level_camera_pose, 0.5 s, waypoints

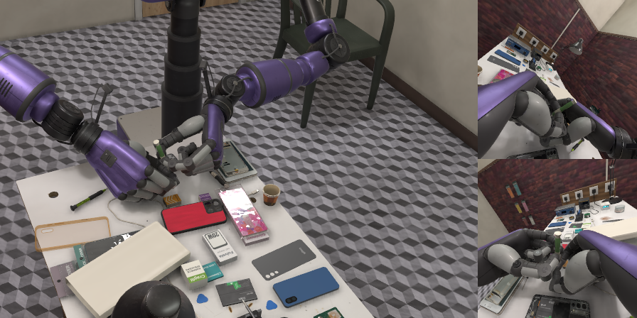R -97 1086 1211, 68 63 38, 48 0 -87, 0, tips 29 71 195, 32 93 198, 12 77 118, -17 72 106, -37 70 96. L -129 1011 1190, -83 27 -49, -51 0 86, 0, tips 29 -64 195, 31 -97 198, 12 -79 110, -18 -76 98, -39 -73 89. Camera 1126, 5 64 77, 100 -8 0
R476771553568563538548500413000t500500500i500500500m500500500r500500500l500500500 L468753548417527451449500586000t500500500i500500500m500500500r500500500l500500500

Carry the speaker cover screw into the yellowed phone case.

Rt500501500i500498499m499500500r499500500 L469749548417527451449500586000t502490497i502510495m500501501r500499500l500500501
